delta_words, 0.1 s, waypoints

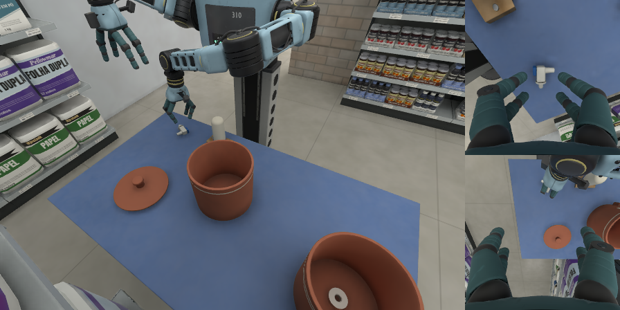R -331 237 638, 0 100 0, 86 0 -51, 112, tips 19 -66 131, 19 66 131, -19 66 131, -19 -66 131. L -237 505 715, -9 99 -6, -82 -11 -56, 45, tips 19 31 131, 19 -31 131, -19 -31 131, -19 31 131. Base. Camera 596, -4 72 69, 100 5 0

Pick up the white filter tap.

R down 2 near 8 tipaway 0 L down 2 near 6 tipaway 0 open 1t500500500i500499500m500500500r500500500 B502501502
